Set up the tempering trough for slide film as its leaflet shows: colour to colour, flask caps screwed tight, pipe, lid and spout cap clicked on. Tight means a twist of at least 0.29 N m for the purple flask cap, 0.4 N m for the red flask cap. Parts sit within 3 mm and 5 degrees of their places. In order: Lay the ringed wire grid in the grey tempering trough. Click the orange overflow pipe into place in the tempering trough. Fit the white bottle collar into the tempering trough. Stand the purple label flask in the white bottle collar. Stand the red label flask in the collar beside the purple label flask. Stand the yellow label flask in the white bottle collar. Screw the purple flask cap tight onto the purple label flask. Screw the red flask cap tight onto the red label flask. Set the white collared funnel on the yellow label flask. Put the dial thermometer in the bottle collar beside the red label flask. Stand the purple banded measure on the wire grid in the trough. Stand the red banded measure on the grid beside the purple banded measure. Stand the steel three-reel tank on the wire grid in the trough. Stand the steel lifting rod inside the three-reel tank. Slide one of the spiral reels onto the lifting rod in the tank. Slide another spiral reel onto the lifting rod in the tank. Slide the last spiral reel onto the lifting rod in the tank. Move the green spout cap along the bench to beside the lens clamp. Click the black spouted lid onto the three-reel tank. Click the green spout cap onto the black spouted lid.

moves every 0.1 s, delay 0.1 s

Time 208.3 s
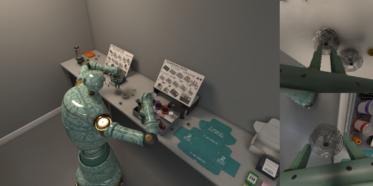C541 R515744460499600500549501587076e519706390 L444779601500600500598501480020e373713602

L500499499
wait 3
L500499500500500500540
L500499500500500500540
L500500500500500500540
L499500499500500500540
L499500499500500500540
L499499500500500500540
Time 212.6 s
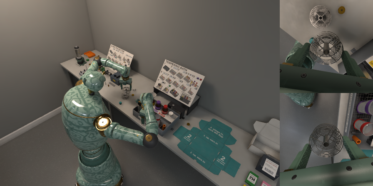C541 R515744460499600499549501587076e519706390 L473757565500600500598500479077e408697597

L533480456
L534480456500501499500
L534480456
L534480456
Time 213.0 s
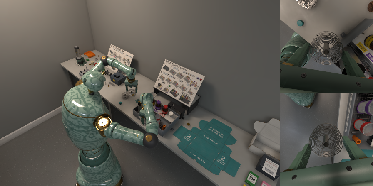C541 R515744460499600499549501587076e519706390 L487748547500600500598500478077e427690586

L533480456
L533482457499501500500
L531489460
L527500466e524500464
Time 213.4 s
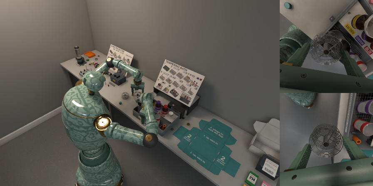C541 R515744460500600499549501587076e519706390 L501741528500600500597500478077e442685569

L519509477e517505476
L509514489
L502513498500500499500
L500507500
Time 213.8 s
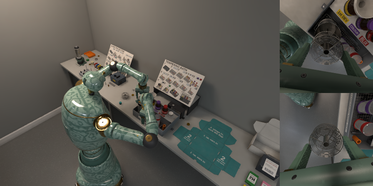C541 R515744459499600500549501587076e519706390 L510743518500600500597500477077e450687558

hold
L499499500
hold
L500500503
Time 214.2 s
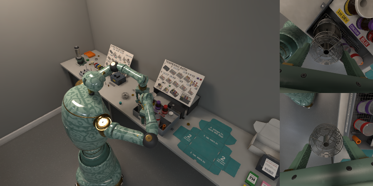C541 R515744460499600500549501587076e519706390 L510745518500600500597500477077e450688559

L501502508
L501505509
L501508508
L500508504
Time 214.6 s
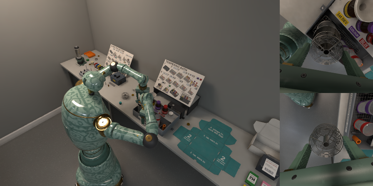C541 R515744460499600500549501587076e519706390 L510746520500600500597500477077e450689560

L500505501
L499506500
L499510500
L500514500
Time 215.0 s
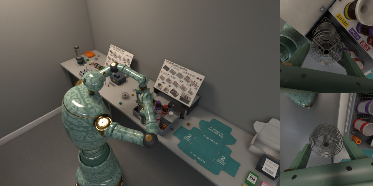C541 R515744460499600500549501587076e519706390 L510749521500600500597500477077e450691561

L500515499
L499515499
L499514499
L499510500
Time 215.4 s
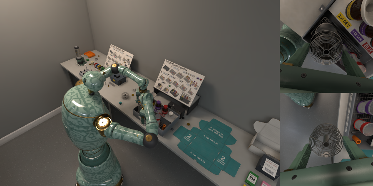C541 R515744460499600500549501587076e519706390 L511756521500600500597500477077e451695562

hold
L499500500
hold
hold
hold
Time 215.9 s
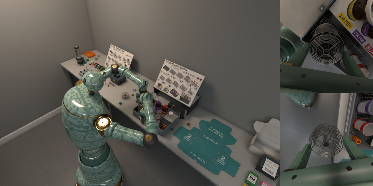C541 R515744460499600500549501587076e519706390 L510759521500600500597500477077e451696562

hold
L499499500
hold
hold
L499500500500500500514
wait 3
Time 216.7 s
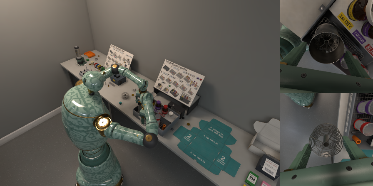C541 R515744460499600500549501587076e519706390 L510759521500600500597500477091e451697562

L499492502
L498479504
L495478516
L488492535
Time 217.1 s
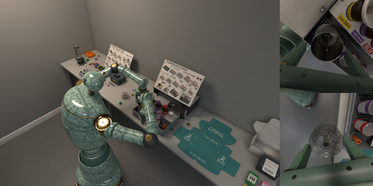C541 R515744460499600500549501587076e519706390 L510754523500600500597500477091e450694563

L484507550e476503535
L482514555500499500500
L480515553
L477515551
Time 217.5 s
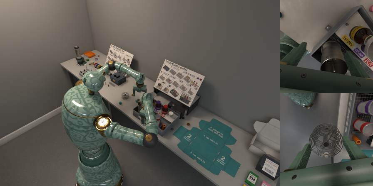C541 R515744460499600500549501587076e519706390 L503757543501600500598499478091e441695575

L473515549
L469515546
L464516542500499500500
L460516539
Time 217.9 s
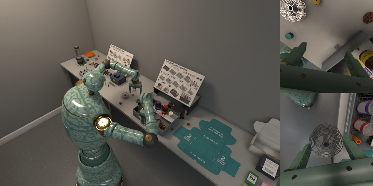C541 R515744460499600500549501587076e519706390 L492763563501600500598499478091e427701589

L458515536501499501500e457508521
L457516533e457507517
L461517529
L467518524500499500500
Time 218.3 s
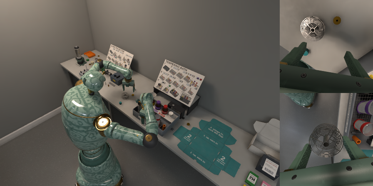C541 R515744460499600500549501587076e519706390 L474770578501600500598499479091e408705599

L477518517
L486517509
L494512504
hold
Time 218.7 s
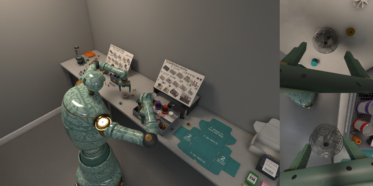C541 R515744460499600500549501587076e519706390 L466778584501600500598499480091e397710602

hold
hold
L500508501500500500506
L499517502
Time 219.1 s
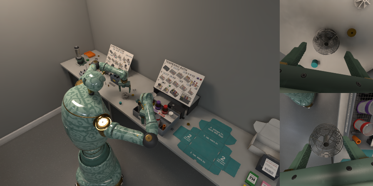C541 R515744460499600500549501587076e519706390 L466779584501600500598499480091e397710602

L499522501
L499520501500500500500
L499516500
L499512500
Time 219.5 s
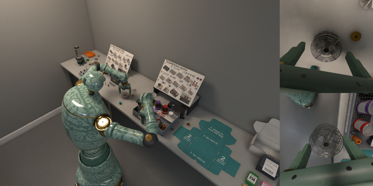C541 R515744460499600500549501587076e519706390 L465787585500600500598500480097e397714602

L500506500
hold
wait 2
L499500499500500500474
hold
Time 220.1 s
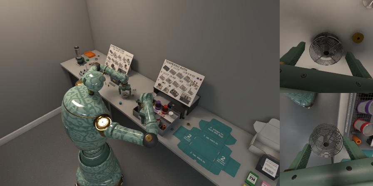C541 R515744460499600500549501587076e519706390 L466790585500600500598500480097e398716602

hold
L500499500
L500491500
L500476500500500500492
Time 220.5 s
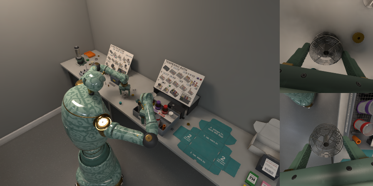C541 R515744460499600500549501587076e519706390 L465790585500600500598500480078e398716602

L502460497
L506449491
L512447482e513469495
L518451472500498501500
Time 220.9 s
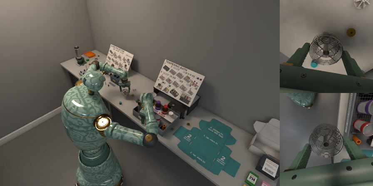C541 R515744460499600499549501587076e519706390 L467776583501600500598499480077e397710602

L524460463500497501500
L528469457500497500500
L530475455500497500500
L531477453
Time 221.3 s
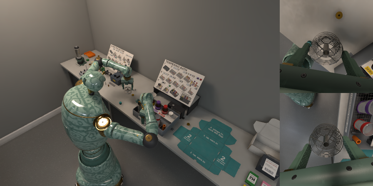C541 R515744460499600499549501587076e519706390 L476759569500600500599500483077e410698597

L531478452500498499500
L531478452500497499500
L530478453499497499500
L530478453499497500500
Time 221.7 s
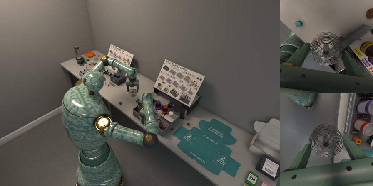C541 R515744460499600499549501587076e519706390 L489749550500600501599500487077e427690586

L531479453500497500500e534484458
L531481453500497499500e531486456
L529487456500497499500
L525497462
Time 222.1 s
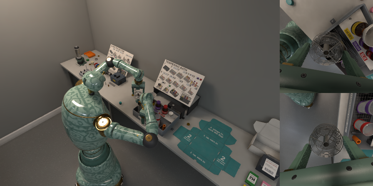C541 R515744460499600499549501587076e519706390 L502741530499600500600501492077e442683568

L517507473500499499500
L509514486500499499500
L503514496
L500507501
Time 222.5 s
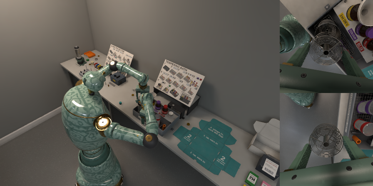C541 R515744460499600500549501587076e519706390 L510743518500600501600500494077e450685557

hold
hold
hold
L499502505
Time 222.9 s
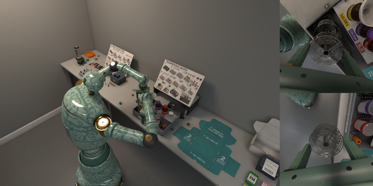C541 R515744460499600500549501587076e519706390 L510745518500600501600500494077e450686557

L499504510
L499507510
L500508506
L500507503
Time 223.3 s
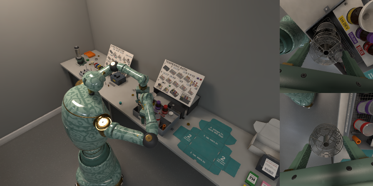C541 R515744460499600500549501587076e519706390 L510747521500600500600500494077e450688560

L499505501
L499508500
L499513500
L499516499
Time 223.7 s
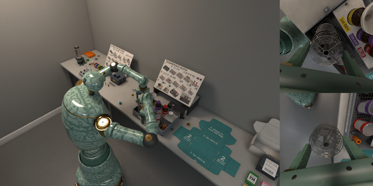C541 R515744460499600500549501587076e519706390 L510751522500600501600500494077e450690560

L500515500
L499514499e502505500
L499512500
L499507499
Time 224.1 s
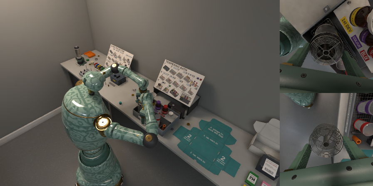C541 R515744460499600500549501587076e519706390 L510758522500600501600500494077e451693561

hold
hold
L499499500500500500514
hold
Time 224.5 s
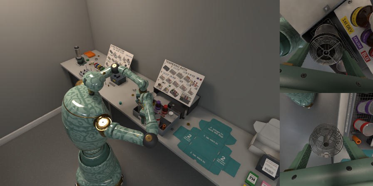C541 R515744460499600500549501587076e519706390 L510759522500600501600500494080e451694561

hold
hold
R499499502500501500500 L499498501
R498499514500506500500 L493491505
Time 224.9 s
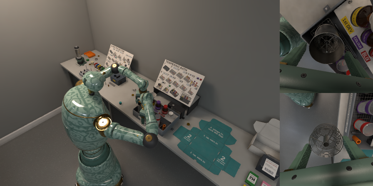C541 R515744460499600500549501587076e519707390 L510759522500600501600500494091e451694561

R497500529500512500500 L485484511500499500500
R496500543500517500500 L472484521499498500500
R495499552500521500500 L461487529499497500500
R494500555500522500500 L455489534500497500500
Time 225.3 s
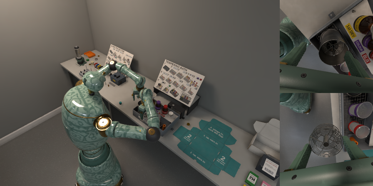C541 R514744473499600499565501576076e523707401 L502753528500600500600500496091e446690567

R494500556500523499500 L454490534500497500500
R495500555501523499500 L454491533e456490532
R495500555501523499500 L454491533500498501500
R495500555501522500500 L454490534500497501500
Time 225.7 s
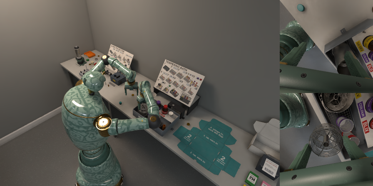C541 R512745496499600499586501551076e526707425 L484750542501600500600499499091e428685583

R495500554500522500500 L454490534500497501500
R496500548500520500500 L455491534500497501500
R497500540501517499500 L456491532500497501500
R497499530501513499500 L460491529
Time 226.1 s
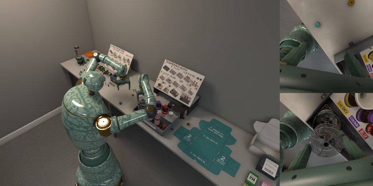C541 R511745517499600498597502523076e522707447 L465746556501600499600499504091e406685594

R498499522501509499500 L465492525501498501500
R499499512501505500500 L473494519
L480496514
L489497507500499501500
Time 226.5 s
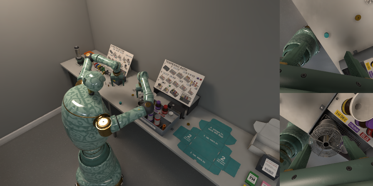C541 R510745525499600499599501512076e518707456 L452743565501600500600499506091e388688598

L496499502
hold
hold
R501502492
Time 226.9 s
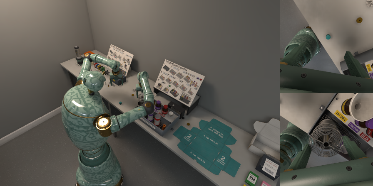C541 R510745525499600500599501512076e518707456 L450743566500600500600500507091e385689598

R502506486
R502510486
R501511491
R500509496
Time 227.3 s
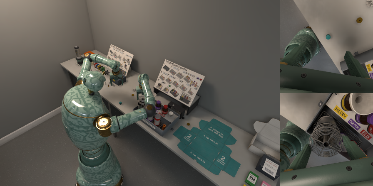C541 R511748521499600500599501512076e520709452 L450743566500600500600500507091e385689598

R500506498
R499508499
R499513499
R500516500
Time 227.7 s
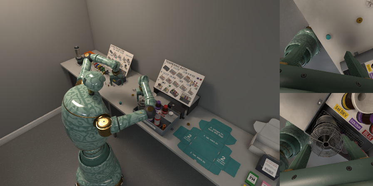C541 R511752520499600500599501512076e521712450 L450743566500600500600500507091e385689598

R500515500
R500514500
R500512499
R499507499
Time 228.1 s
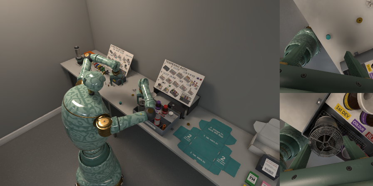C541 R511759520499600500599501512076e521717450 L450743566500600500600500507091e385689598

hold
R499499500
hold
R500499500500500500515 L500499500500500500462
hold
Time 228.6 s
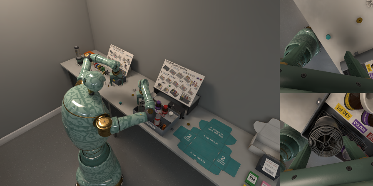C541 R511760520499600500599501512076e521718450 L450743567500600500600500507091e385689598

hold
hold
R499498498 L498500502501499500500
R500491492 L490504514502495503500
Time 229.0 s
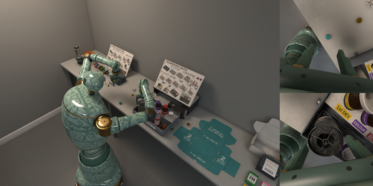C541 R511760520499600500599501512091e521718450 L450743567500600500600500507053e385689598

R501484482 L481508528503489506500
R502483467500499499500 L474511540504484508500
R503486454499498499500 L469513547506481510500e476508501
R504488446499498500500 L467514550507480511500
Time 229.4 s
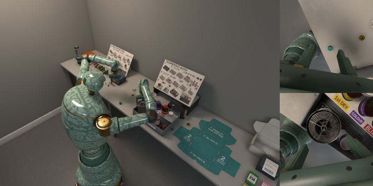C541 R511755511500600500599500513091e523715443 L442747579491600503597508524053e379692599

R504488444499498500500 L467514551509480511500
R504489444 L467514552510480511500e485517502
R503489445499498500500 L467514552510480510500
R504489446 L466514552511481510500
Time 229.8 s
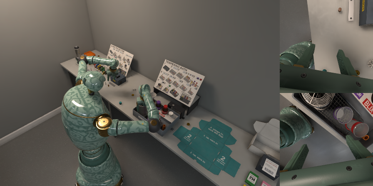C541 R513750488501600500599499515091e526713422 L428753601474596509583517552053e371697600

R503489448499498500500 L467513551512481510500
R503490452 L467513551513481509500
R503491459499498500500 L467514551514482509500
R502493469 L467514552515483509500e498513502
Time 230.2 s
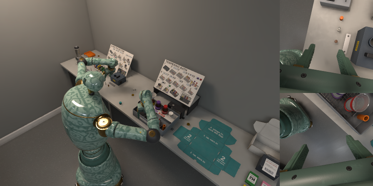C541 R515746467501600499598499517091e524711401 L415759622459590514563517576053e367702600

R501496478 L469513550515483508500
R501498488 L471512547514484507500
L474509541513487506500
L480507532511491505500
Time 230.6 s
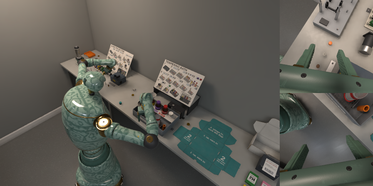C541 R515744460501600499598499519091e520710391 L402764642445581519542507591053e368707601

L485506524508493504500
L493503512505497502500
L498500504
hold
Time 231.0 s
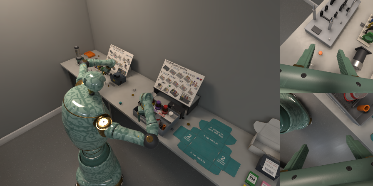C541 R515744460501600499598500519091e520710391 L397766650440577522534500594053e370708601

hold
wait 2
B500501500
B500506500
B501512500
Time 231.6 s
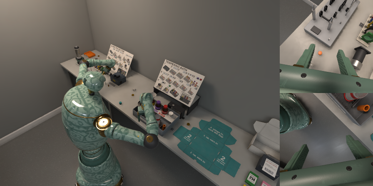C541 R515744460501600499598500519091e520710391 L397766650440577522534500594053e370708601

B501520500
B501526500
R499499500 B502532500
B502537500
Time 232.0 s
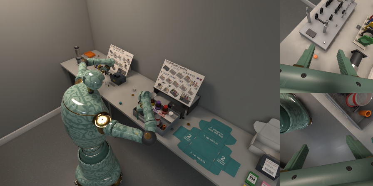C541 R512744466501600499598500519091e517710398 L394766657440577522534499594053e366708608

B502543500
B502548500
B503552501
B503556501
